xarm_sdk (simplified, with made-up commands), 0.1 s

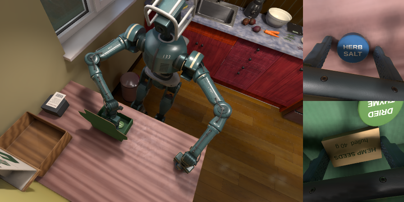R 554 -67 30, 32 3 -95, -10 100 0, 88. L 509 446 15, -1 0 -100, 30 95 0, 75. Base. Camera 798 298 1047, -49 -20 -85, -52 85 9
right.set_servo_cartesian([553.7, -66.7, 30.2, -179.8, 18.9, -174.3])
right.set_gripper_position(679)
left.set_servo_cartesian([508.7, 445.9, 14.7, 180.0, -0.8, 162.7])
left.set_gripper_position(578)
base.move(0.0, 0.0, 0.0)

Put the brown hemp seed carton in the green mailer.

right.set_servo_cartesian([555.9, -67.0, 20.2, -179.9, 19.1, -174.3])
right.set_gripper_position(664)
left.set_servo_cartesian([509.3, 445.7, 13.8, 180.0, -0.7, 162.7])
